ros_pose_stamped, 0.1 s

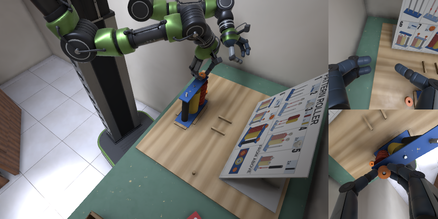R 404 204 187, -1 -1 -100, -28 -96 1, 21, tips 0 -20 144, 12 17 146, -12 20 146. L 456 417 172, 68 18 -71, 25 -97 0, 46, tips 0 32 129, 12 -31 131, -12 -31 131. Base. Camera 737 -282 687, -48 40 -78, 67 74 -4
right_pose: {position: {x: 0.4040, y: 0.2038, z: 0.1870}, orientation: {x: 0.990, y: -0.140, z: -0.003, w: 0.004}}
right_gripper: {position: 0.0211}
right_thumb: {thumb_x: 0.0000, thumb_y: -0.0197, thumb_z: 0.1439}
right_index: {index_x: 0.0115, index_y: 0.0169, index_z: 0.1457}
right_middle: {middle_x: -0.0115, middle_y: 0.0202, middle_z: 0.1465}
left_pose: {position: {x: 0.4564, y: 0.4175, z: 0.1717}, orientation: {x: -0.917, y: -0.119, z: -0.378, w: 0.048}}
left_gripper: {position: 0.0461}
left_thumb: {thumb_x: 0.0000, thumb_y: 0.0318, thumb_z: 0.1294}
left_index: {index_x: 0.0115, index_y: -0.0314, index_z: 0.1311}
left_middle: {middle_x: -0.0115, middle_y: -0.0313, middle_z: 0.1311}
base: {forward: 0.0000, left: 0.0000, turn_left: 0.000}

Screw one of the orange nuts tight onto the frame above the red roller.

right_pose: {position: {x: 0.4036, y: 0.2046, z: 0.1872}, orientation: {x: 1.000, y: -0.014, z: 0.000, w: 0.002}}
right_gripper: {position: 0.0248}
right_thumb: {thumb_x: 0.0000, thumb_y: -0.0227, thumb_z: 0.1439}
right_index: {index_x: 0.0115, index_y: 0.0189, index_z: 0.1457}
right_middle: {middle_x: -0.0115, middle_y: 0.0222, middle_z: 0.1465}
left_pose: {position: {x: 0.4568, y: 0.4178, z: 0.1715}, orientation: {x: -0.917, y: -0.119, z: -0.378, w: 0.048}}
left_gripper: {position: 0.0459}
left_thumb: {thumb_x: 0.0000, thumb_y: 0.0315, thumb_z: 0.1291}
left_index: {index_x: 0.0115, index_y: -0.0315, index_z: 0.1311}
left_middle: {middle_x: -0.0115, middle_y: -0.0314, middle_z: 0.1311}
base: {forward: -0.0001, left: 0.0002, turn_left: 0.000}
